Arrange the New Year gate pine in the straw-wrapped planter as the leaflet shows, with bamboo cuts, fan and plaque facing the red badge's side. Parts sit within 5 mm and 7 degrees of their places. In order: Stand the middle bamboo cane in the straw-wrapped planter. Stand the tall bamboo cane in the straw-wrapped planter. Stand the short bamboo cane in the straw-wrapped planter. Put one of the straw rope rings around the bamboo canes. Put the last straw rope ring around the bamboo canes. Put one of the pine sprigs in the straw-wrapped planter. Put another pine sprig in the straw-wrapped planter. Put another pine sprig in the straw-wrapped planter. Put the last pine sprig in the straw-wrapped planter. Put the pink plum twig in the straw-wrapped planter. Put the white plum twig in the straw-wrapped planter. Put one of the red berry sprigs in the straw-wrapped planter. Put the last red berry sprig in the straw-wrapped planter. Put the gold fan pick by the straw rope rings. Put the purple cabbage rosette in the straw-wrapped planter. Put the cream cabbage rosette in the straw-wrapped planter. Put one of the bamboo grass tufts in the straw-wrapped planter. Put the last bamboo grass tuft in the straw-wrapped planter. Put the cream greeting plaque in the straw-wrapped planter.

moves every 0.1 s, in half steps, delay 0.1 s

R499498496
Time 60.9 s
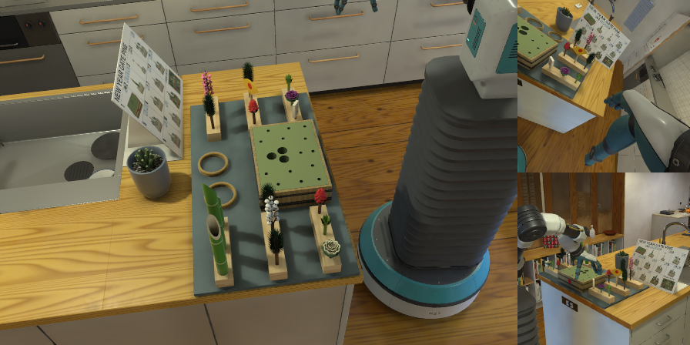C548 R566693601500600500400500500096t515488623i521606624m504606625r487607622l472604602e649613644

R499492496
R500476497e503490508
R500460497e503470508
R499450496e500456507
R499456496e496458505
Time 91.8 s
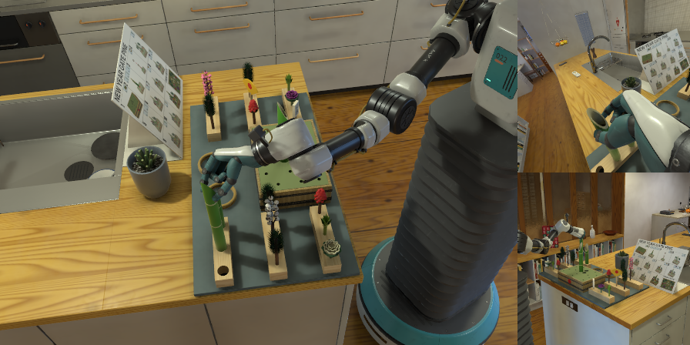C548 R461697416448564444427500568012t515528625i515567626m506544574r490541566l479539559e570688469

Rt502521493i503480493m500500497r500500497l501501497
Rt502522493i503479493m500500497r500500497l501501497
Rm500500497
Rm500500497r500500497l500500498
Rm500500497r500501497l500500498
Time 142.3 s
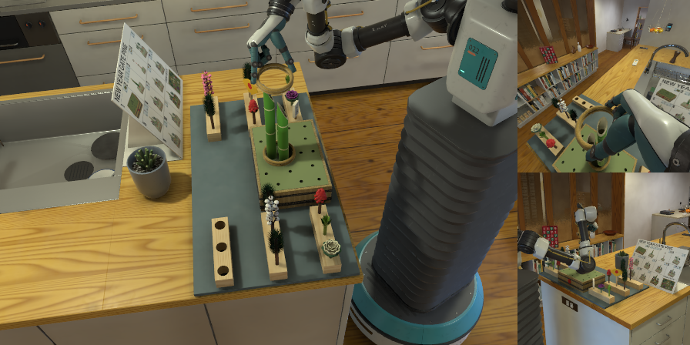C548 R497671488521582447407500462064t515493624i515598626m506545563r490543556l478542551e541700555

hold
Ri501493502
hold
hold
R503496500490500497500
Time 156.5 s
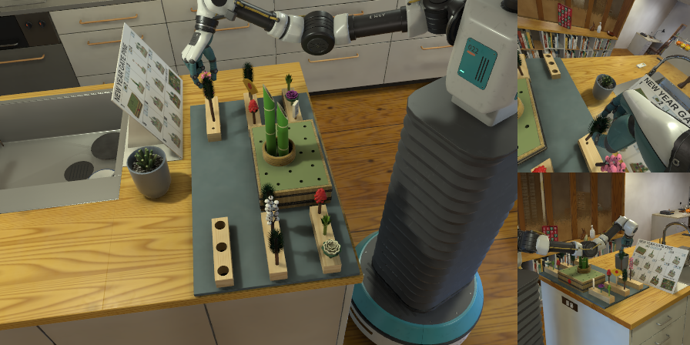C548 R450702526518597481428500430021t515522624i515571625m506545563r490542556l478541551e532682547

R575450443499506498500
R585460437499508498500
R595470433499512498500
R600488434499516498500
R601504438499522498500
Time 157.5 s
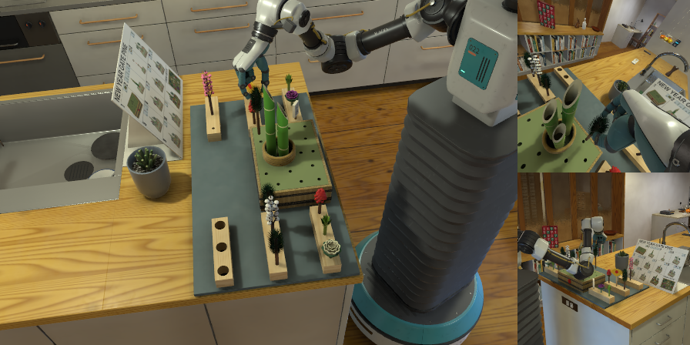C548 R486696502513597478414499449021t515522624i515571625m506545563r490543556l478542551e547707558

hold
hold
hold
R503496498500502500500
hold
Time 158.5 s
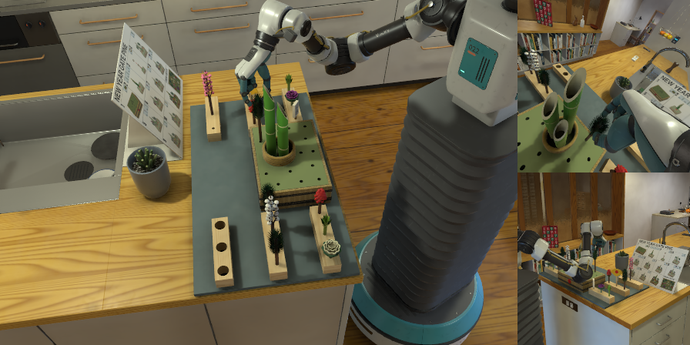C548 R486702502513597477413500451021t515522624i515571625m506545563r490543556l478542551e549709559

R503506498
hold
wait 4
R502496499
R499496498
hold
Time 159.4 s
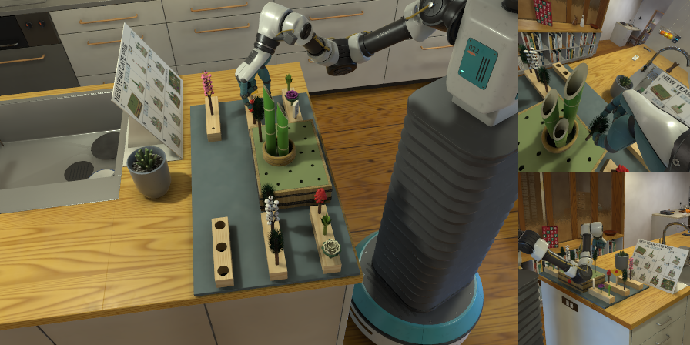C548 R486704502513597477413500451021t515522624i515571625m506545563r490543556l478542551e550710560

Rt500515497
hold
hold
R507504500
R510512500
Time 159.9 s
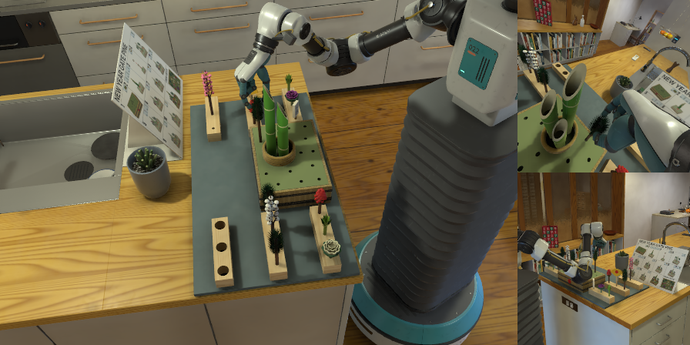C548 R485704502513597477413500451020t515523624i515571625m506545563r490543556l478542551e550710559

R507528500
R504538499
R502536499
R502524499t500511498i501489498
R502510499t500504499i500496499
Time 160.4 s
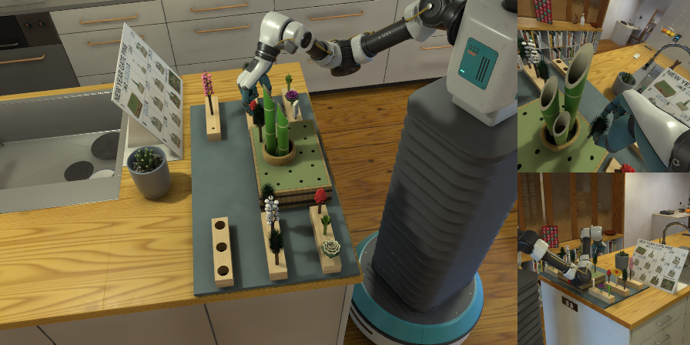C548 R486711502513597477413500451020t515523624i515571625m506545563r490543556l478542551e554713562

Rt500499500i500501500
Rt500497500i500503500
Rt500495500i500505500
Rt500494500i500506500m500499505r500498504l500498503
Ri501504500m500498507r500499503l500499503
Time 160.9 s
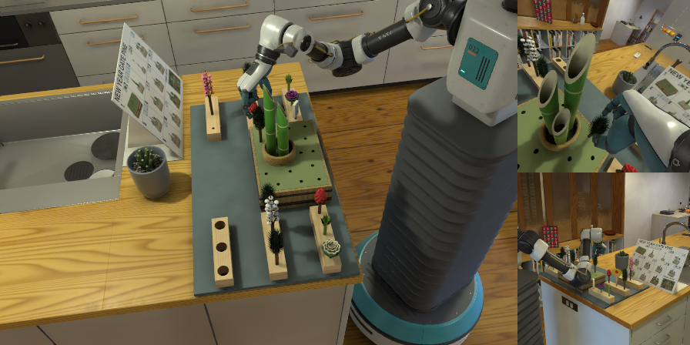C548 R486713502513597477413500451026t515519624i514576625m506545563r490543556l478542551e555714562

R503496498t501498500i501501500m500499509r500498507l501498506
Rr500500504l501499503
Rm500501504r500500504
Rr500500502l500500502
Rr500500502
Rm500500501r500500502
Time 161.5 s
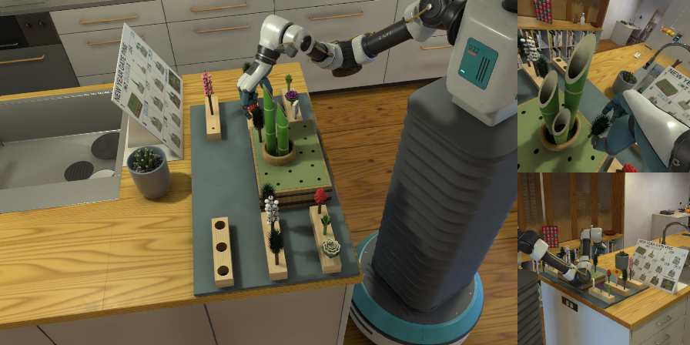C548 R486713502513597477413500451030t515516624i515578625m506544573r490541563l478540557e555714562

Rr500500502l500500502
R502482499t500497500i500503500r500499501
R502456499r500499501
R502444499l501499501
R503454498
R501468504503502500500
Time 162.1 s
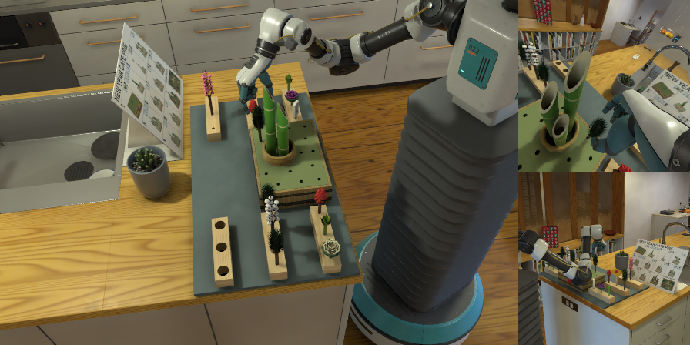C548 R486706502512597477413500451034t515513624i515580625m506544574r490540566l478539559e552711561

R495474516503506500500
R480474540503512500500
R464474569503522500500
R452478590501530502500
R447484596501532502500
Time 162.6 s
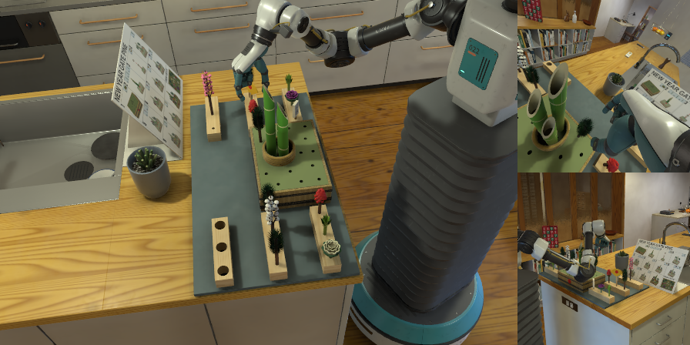C548 R482700510511597478409501458034t515513624i515581625m506544574r490540566l479539560e549705566

R447490596500530500500
R445494598500530500500
R445496598498530501500
R445496598498530501500
R444498596498528501500
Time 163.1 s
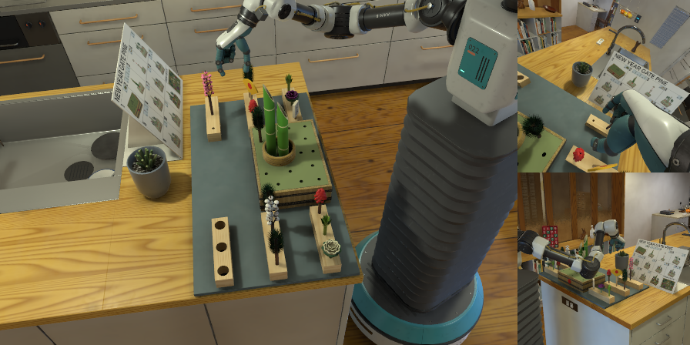C548 R467698534505597476401501484034t515513624i515581625m506544574r490540566l479539560e552692583

R446498595500528503500
R447498594501526502500
R449498590500524500500
R461500566500518500500
R481500531
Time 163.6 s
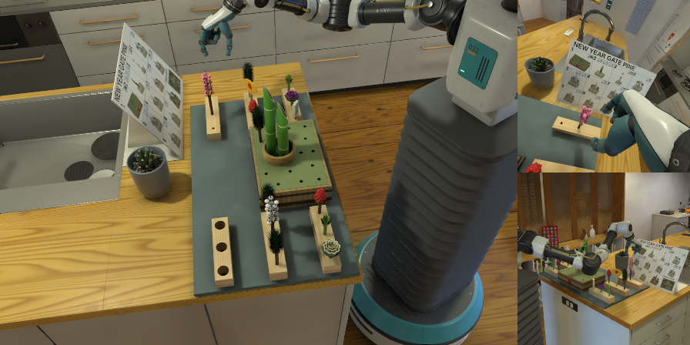C548 R453698559499597474400500507034t515513624i515581625m506544574r490540566l479539560e550687583

hold
hold
hold
hold
hold
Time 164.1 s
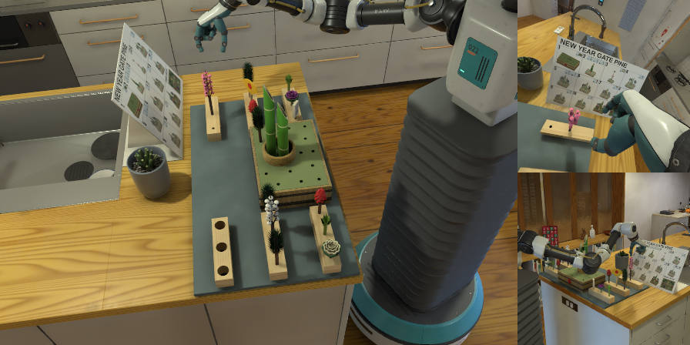C548 R450699563497597475401500511034t515513624i515581625m506544574r490540566l479539560e549688582

B500503500
B500512500
B499526500
R510490490 B498539499
B498550499
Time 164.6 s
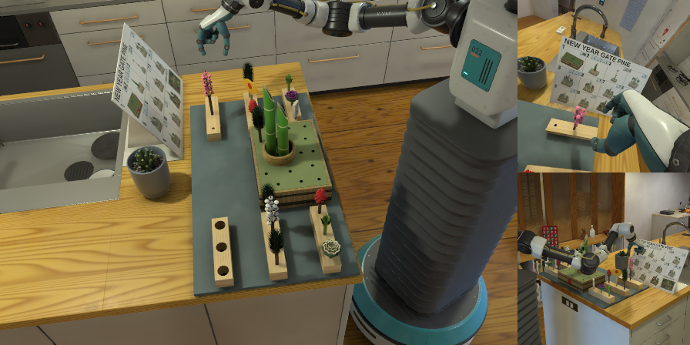C548 R453700558498597474401501511034t515513624i515581625m506544574r490540566l479539560e552688577

B498557500
B498561500
B498561499
B498556499
B498551499
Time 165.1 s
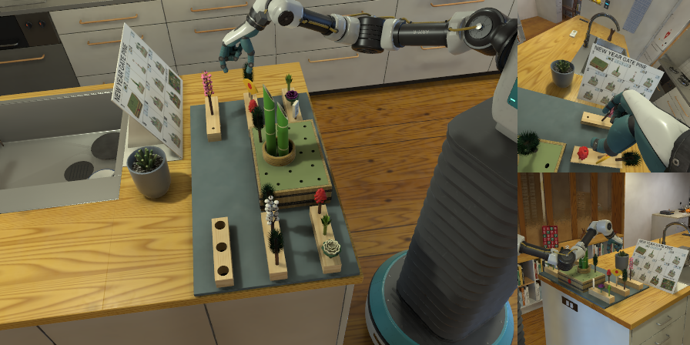C548 R473698531497597475401500511034t515513624i515581625m506544574r490540566l479539560e569688553

B499541500
B499530500
B499516500
hold
hold
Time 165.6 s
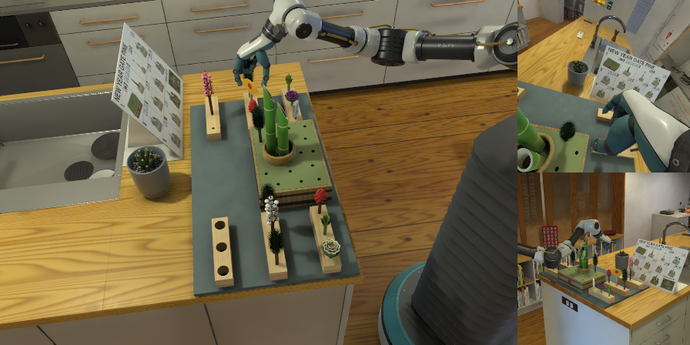C548 R482698517497597475401500511034t515513624i515581625m506544574r490540566l479539560e580688536

hold
hold
hold
hold
hold
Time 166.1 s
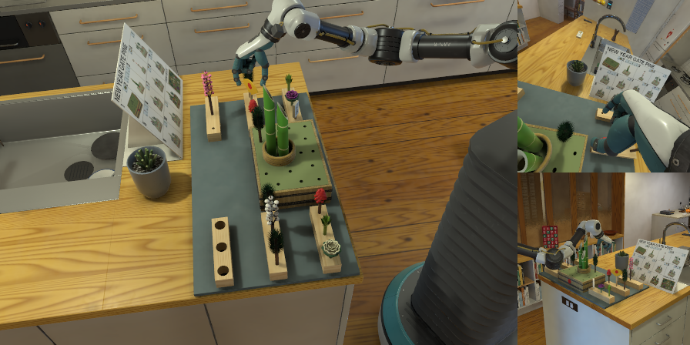C548 R482699518497597475401500511034t515513624i515581625m506544574r490540566l479539560e580688536

hold
hold
R497504540500510500500
R493508578500520500500
R491512606498524501500
